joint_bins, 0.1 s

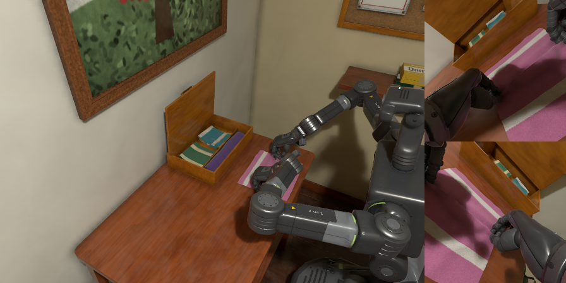R joints 116 64 -119 125 54 -52 66, 479 -230 14, 0 3 -100, 98 18 1, 0, tips 17 44 122, 22 57 125, 4 55 124, -13 51 122, -28 53 110. L joints 103 20 -102 113 50 -75 95, 479 -21 16, 0 -6 -100, -99 14 -1, 0, tips 15 -38 125, 22 -50 126, 3 -51 125, -12 -47 122, -28 -49 110. Torso joints 183. Camera 237 894 982, 37 -69 -62, -88 -47 0

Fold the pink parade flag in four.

131 129 129 129 132 126 126 0 128 128 128 128 128 128 128 128 128 128 128 128 128 128 128 132 128 128 129 131 128 128 0 128 128 128 128 128 128 128 128 128 128 128 128 128 128 128 128
